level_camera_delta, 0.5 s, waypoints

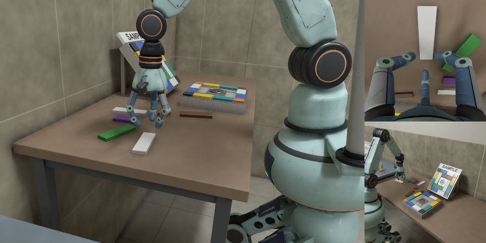R -73 272 707, 1 100 0, -80 0 60, 47, tips 0 -31 146, 27 16 146, -27 16 147. Base. Camera 328, 2 36 93, 100 -6 0

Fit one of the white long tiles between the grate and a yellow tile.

R497542499500501500507t500496500i503502500m497502500 B500500500
